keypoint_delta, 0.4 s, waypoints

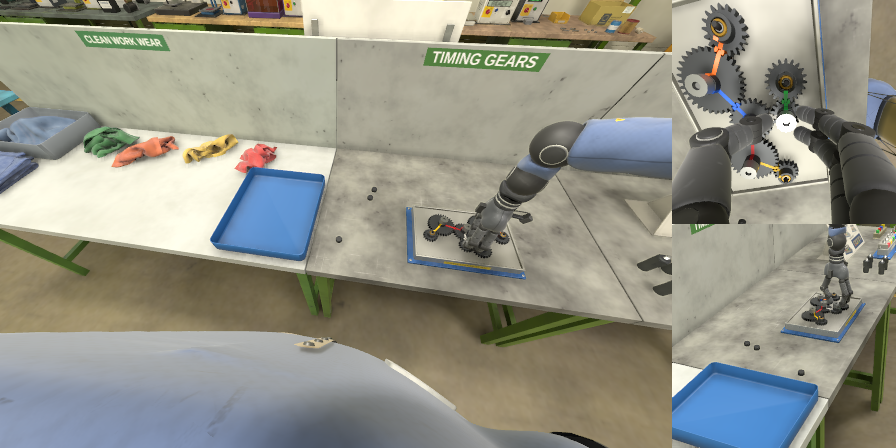R 454 637 400, 0 100 0, -41 0 -91, 29, tips 0 -26 176, 15 25 178, -15 25 178. Base. Camera 716, 0 81 59, 100 1 0

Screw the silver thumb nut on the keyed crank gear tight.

R498500500460500506537500495t500500500i500501500m500500500 B500500500
